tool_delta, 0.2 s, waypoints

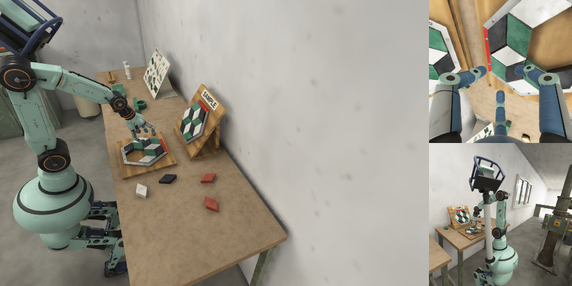R -330 765 989, 36 91 21, -93 33 15, 58, tips 0 -36 146, 32 18 147, -32 19 147. Base. Camera 871, 2 63 77, 100 -3 0

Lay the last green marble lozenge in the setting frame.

R500501500500499499501t500501500i500500500m500500500 B501539500
